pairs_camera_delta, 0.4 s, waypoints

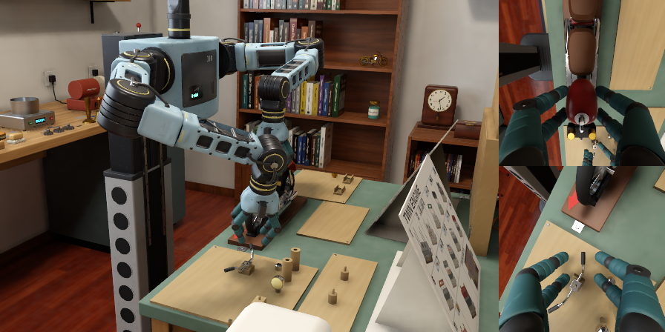R 9 159 1160, -15 83 53, 99 9 14, 36, tips 18 -26 131, 19 26 131, -19 26 131, -19 -26 131. L 62 6 1368, -1 95 30, 92 13 -38, 35, tips 19 26 130, 19 -26 130, -19 -26 131, -19 26 130. Base. Camera 1370, 2 -96 -29

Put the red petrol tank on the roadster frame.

R: grip=+1 thumb thumb_x=+0 thumb_y=+0 thumb_z=-1 index index_x=+0 index_y=-1 index_z=+0 middle middle_x=+0 middle_y=+0 middle_z=+0 ring ring_x=+0 ring_y=+1 ring_z=+0 | L: position x=+0 y=+9 z=+3 grip=-15 thumb thumb_x=+0 thumb_y=-11 thumb_z=-3 index index_x=+0 index_y=+18 index_z=-5 middle middle_x=+0 middle_y=+18 middle_z=-6 ring ring_x=+0 ring_y=-18 ring_z=-5 | base forward=+0 left=+0 turn_left=+0.0
